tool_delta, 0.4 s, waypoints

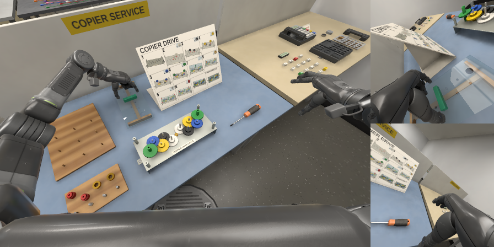R 398 351 338, -4 91 42, -8 -42 90, 96, tips 15 -12 123, 21 106 124, 4 106 125, -13 107 122, -28 104 102. L -293 503 506, 0 100 0, -88 0 -48, 57, tips 15 3 125, 15 -96 126, 6 -43 74, -10 -40 66, -21 -39 59. Base. Head -2 55. Camera 573, 0 84 54, 100 0 0

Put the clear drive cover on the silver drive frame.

R500500500500500500500t500500500r500500500 L501498529500500499499t500500500i500500500m500500499r500500499l500500500 B500500500
